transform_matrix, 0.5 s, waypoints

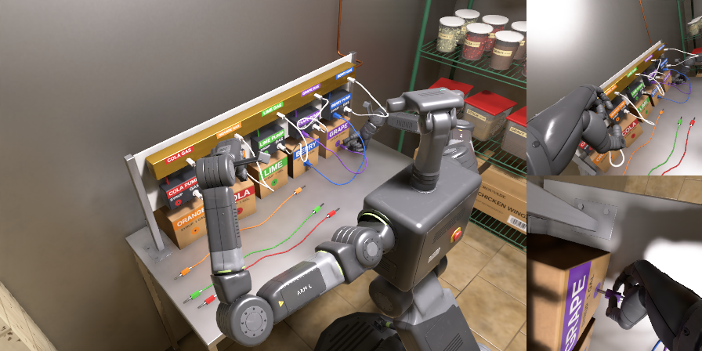R 565 -379 46, 51 73 -45, 2 -54 -84, 4, tips 16 32 108, 18 58 110, 7 45 63, -10 43 56, -22 42 50. L 339 311 458, 20 -42 -88, -78 47 -41, 18, tips 17 -23 107, 17 -70 107, 6 -43 74, -10 -40 66, -21 -39 60. Base. Camera -347 760 1103, 61 -46 -64, -64 -77 -6
right matrix: 0.861 0.020 0.508 0.565 -0.420 -0.537 0.731 -0.379 0.288 -0.843 -0.454 0.046; gripper: 0.004; thumb: 0.016 0.032 0.108; index: 0.018 0.058 0.110; middle: 0.007 0.045 0.063; ring: -0.010 0.043 0.056; little: -0.022 0.042 0.050
left matrix: -0.588 -0.783 0.203 0.339 -0.773 0.471 -0.425 0.311 0.237 -0.407 -0.882 0.458; gripper: 0.018; thumb: 0.017 -0.023 0.107; index: 0.017 -0.070 0.107; middle: 0.006 -0.043 0.074; ring: -0.010 -0.040 0.066; little: -0.021 -0.039 0.060
base: 0.000 0.000 0.000

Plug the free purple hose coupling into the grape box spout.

right matrix: 0.861 0.020 0.509 0.567 -0.420 -0.537 0.732 -0.378 0.288 -0.843 -0.454 0.047; gripper: 0.008; thumb: 0.017 0.029 0.108; index: 0.018 0.060 0.110; ring: -0.011 0.042 0.056
left matrix: -0.588 -0.783 0.202 0.340 -0.773 0.470 -0.426 0.312 0.239 -0.406 -0.882 0.457; gripper: 0.019; thumb: 0.017 -0.023 0.106; index: 0.016 -0.071 0.107
